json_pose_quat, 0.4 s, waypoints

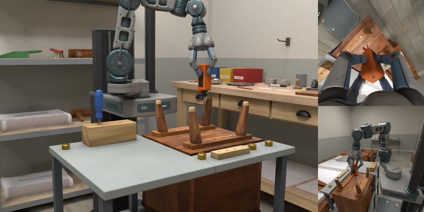R 393 143 254, 20 1 -98, 98 5 20, 36, tips 0 -27 156, 28 0 157, 0 28 157, -26 0 157. Base. Camera 1450 -780 321, -82 55 -15, 55 83 0
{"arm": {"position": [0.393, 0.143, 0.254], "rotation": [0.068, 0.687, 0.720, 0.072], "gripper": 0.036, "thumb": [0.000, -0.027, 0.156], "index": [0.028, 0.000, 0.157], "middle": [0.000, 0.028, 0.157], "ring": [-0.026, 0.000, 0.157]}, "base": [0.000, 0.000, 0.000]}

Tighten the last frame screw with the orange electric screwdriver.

{"arm": {"position": [0.349, 0.142, 0.224], "rotation": [0.063, 0.685, 0.722, 0.068], "gripper": 0.021, "thumb": [0.000, 0.003, 0.139], "index": [-0.015, 0.000, 0.128], "middle": [0.000, -0.017, 0.126], "ring": [0.019, 0.000, 0.125]}}
